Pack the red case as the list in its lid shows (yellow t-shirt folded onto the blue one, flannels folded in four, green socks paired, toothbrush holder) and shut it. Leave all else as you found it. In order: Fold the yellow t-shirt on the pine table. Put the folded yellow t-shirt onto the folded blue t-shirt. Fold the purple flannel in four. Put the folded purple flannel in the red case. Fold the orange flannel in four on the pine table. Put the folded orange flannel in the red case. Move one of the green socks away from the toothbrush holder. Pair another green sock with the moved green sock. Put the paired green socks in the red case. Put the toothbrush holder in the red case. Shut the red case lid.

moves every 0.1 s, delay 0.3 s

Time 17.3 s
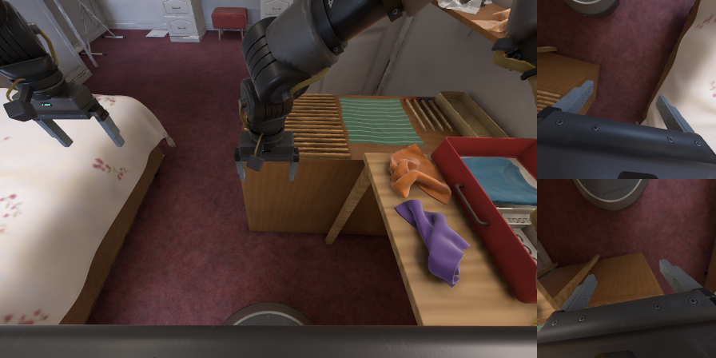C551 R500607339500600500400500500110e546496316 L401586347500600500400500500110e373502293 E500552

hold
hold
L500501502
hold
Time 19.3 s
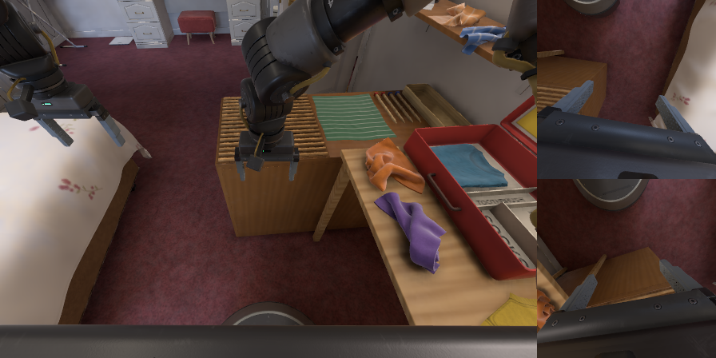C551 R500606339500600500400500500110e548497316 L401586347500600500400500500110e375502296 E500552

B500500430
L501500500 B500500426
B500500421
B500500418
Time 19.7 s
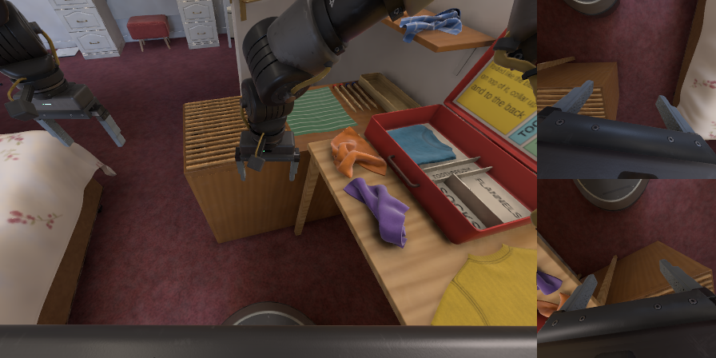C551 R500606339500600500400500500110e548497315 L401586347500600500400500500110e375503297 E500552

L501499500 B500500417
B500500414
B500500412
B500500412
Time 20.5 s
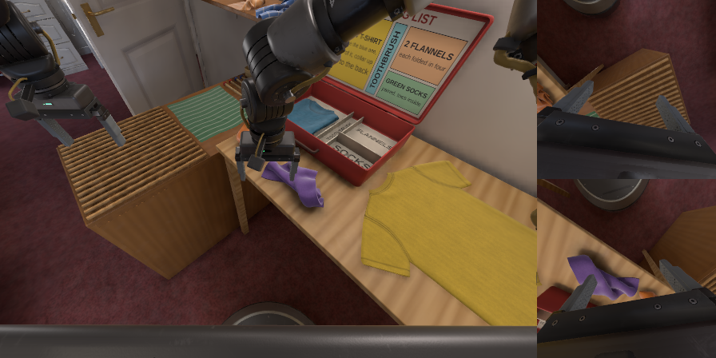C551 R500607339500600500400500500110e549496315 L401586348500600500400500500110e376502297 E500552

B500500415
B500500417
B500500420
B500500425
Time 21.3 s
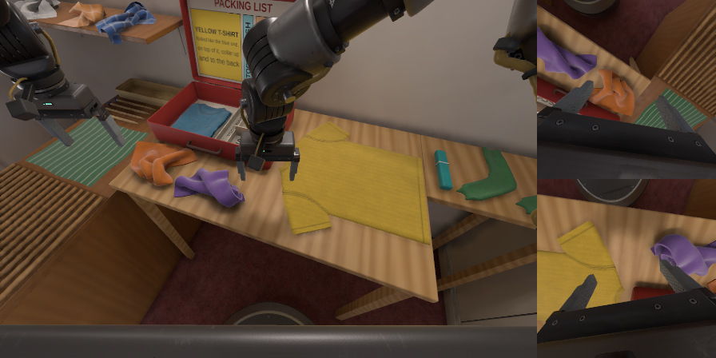C551 R500607339500600500400500500110e548497315 L401586348500600500400500500110e375502297 E500552

B500500448
L499500499 B500500453
B500500458
B500500465
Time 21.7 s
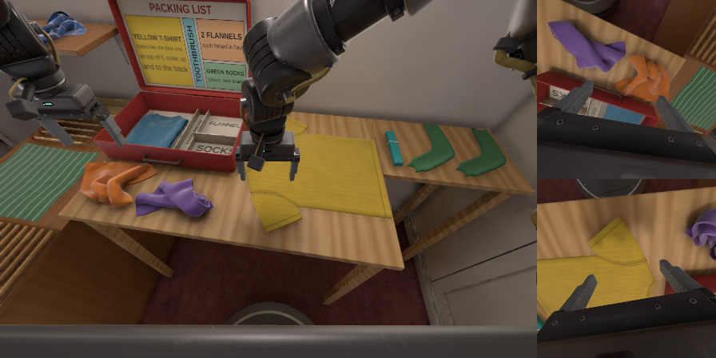C551 R500607339500600500400500500110e547496316 L401586348500600500400500500110e375502296 E500552

B500500472
L499500499 B500500479
B500500485
R498500500 L498500499 B500500492
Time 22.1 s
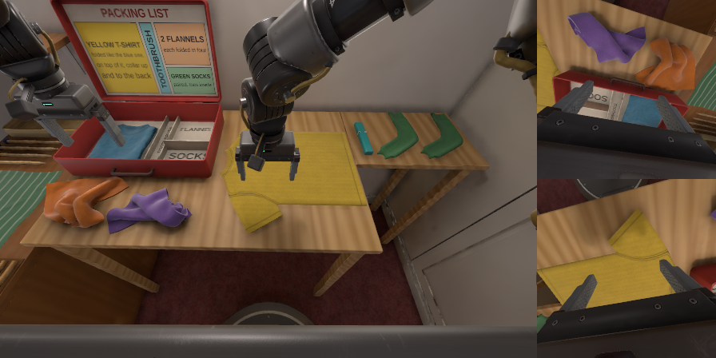C551 R500607339500600500400500500110e547497316 L401586347500600500400500500110e374502294 E500552

B505500497
B517500500
R500500501 B533500500
L501502504 B544500500
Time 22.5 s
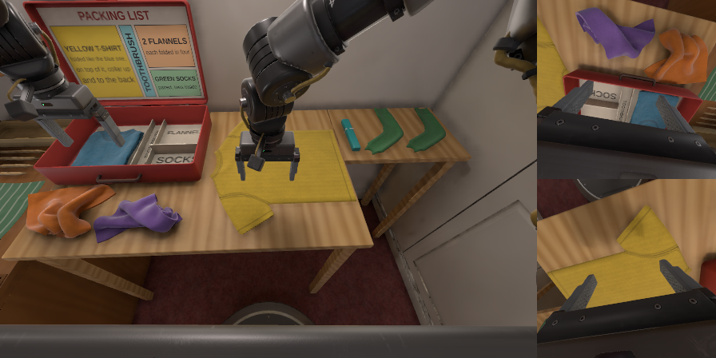C551 R500607339500600500400500500110e546497317 L401586347500600500400500500110e373503294 E500552

B547500500
B540500500
B526500500
hold
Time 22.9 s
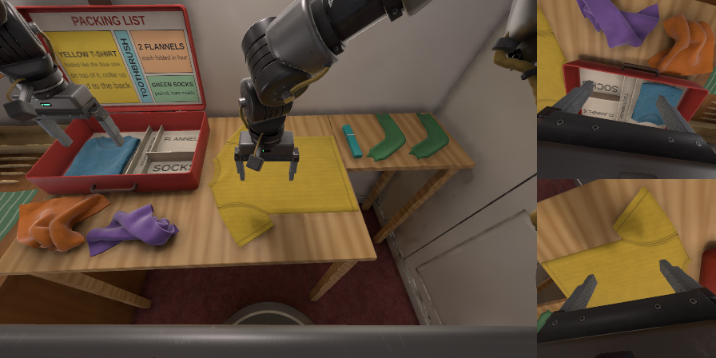C551 R500607339500600500400500500110e546497319 L401586347500600500400500500110e373503295 E500552

hold
hold
hold
hold
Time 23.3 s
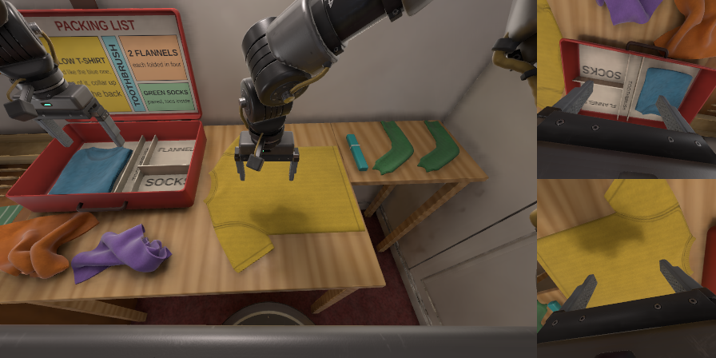C551 R500607339500600500400500500110e546497316 L401586347500600500400500500110e373502292 E500552

hold
hold
hold
hold
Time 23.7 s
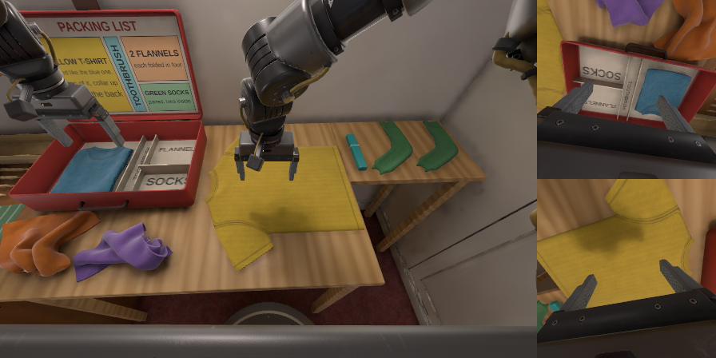C551 R500607339500600500400500500110e546497316 L401586347500600500400500500110e373503293 E500552

hold
hold
R500497500 L500497500
R500493499e500493500 L500493499e500493500
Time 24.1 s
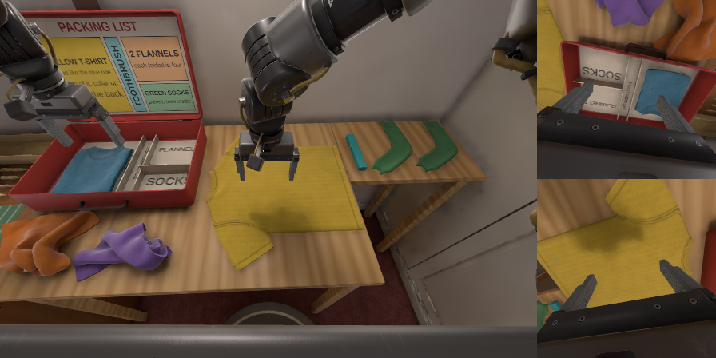C551 R500606339500600500400500500110e546497316 L401586347500600500400500500110e373503293 E500552

R500487500e500487500 L500487500e500487500
R500482500e500482501 L501482500e500482500
R501478500e500479500 L501478500e500479500
R500474500e501475499 L500474499e501476499
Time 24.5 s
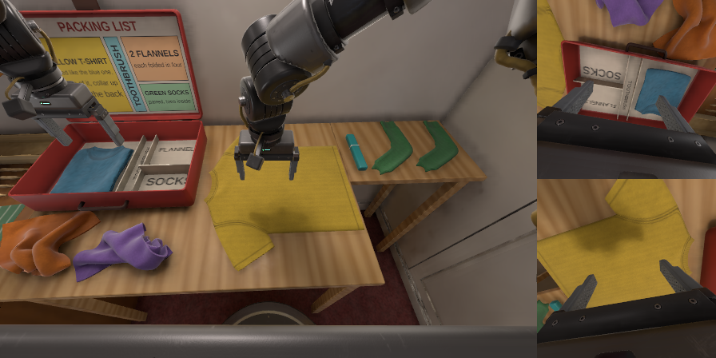C551 R500606339500600500400500500110e546495316 L401585347500600500400500500110e373501293 E500552

R500473500e501475498 L500473500e501475499
R500476499e500477499 L500476500e501477500
R500478500e500478500 L500478500e500478500
R500479500e500479500 L500479500e500478500
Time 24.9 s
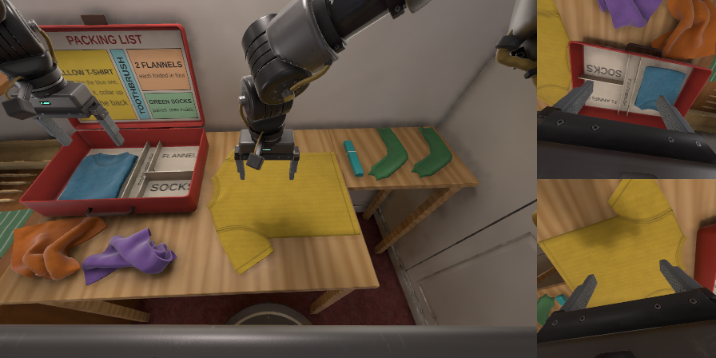C551 R500605339500600500400500500110e546495316 L401584347500600500400500500110e374501293 E500552

R500478500e500479500 L500478500e500479500
R501479500e500479500 L501478500e500479500
R501479500e500479500 L501478499e500479500
R500480500e500479500 L500479500e500479500
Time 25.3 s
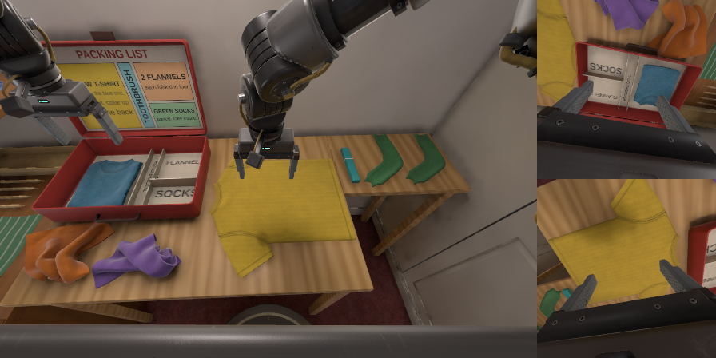C551 R500605339500600500400500500110e546494316 L401584347500600500400500500110e374500293 E500552

R500480500e500480501 L500480500e500480500
R500479500e500479500 L500480500e500479500
R500478500e500478500 L500479500e500479500
R500478500e500478500 L500478500e500478500
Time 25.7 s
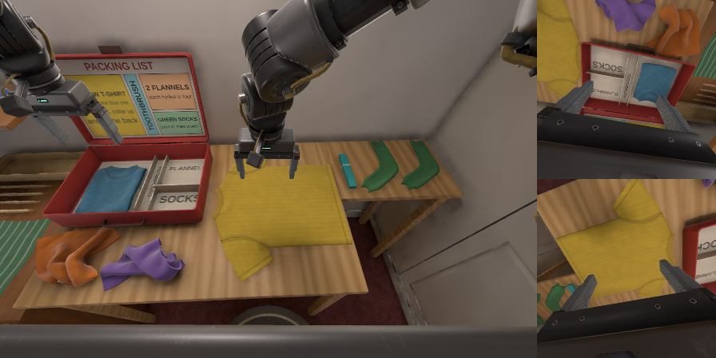C551 R500605339500600500400500500110e546494316 L401584347500600500400500500110e374501293 E500552

R500479500e500479501 L501478500e500478500
R500478499e500478500 L501478500e500478500
R500478500e500478500 L500478500e500479500
R500479500e500479500 L500479499e500479500
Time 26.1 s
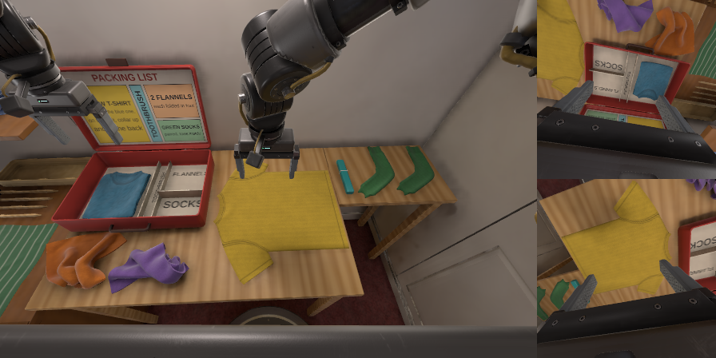C551 R500605339500600500400500500110e546494316 L401584347500600500400500500110e374500293 E500552

R501480500e500479500 L500479499e500479500
R501480500e500479500 L500479500e500479500
R500481500e499480501 L500481500e499480501
R500486499e499484503 L501487500e498484502
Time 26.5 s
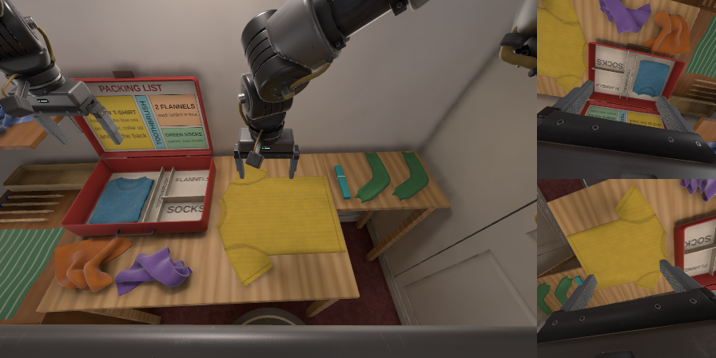C551 R500605339500600500400500500110e546494316 L401584347500600500400500500110e374501293 E500552

R500492500e499490502 L500492500e499490501
hold
hold
hold
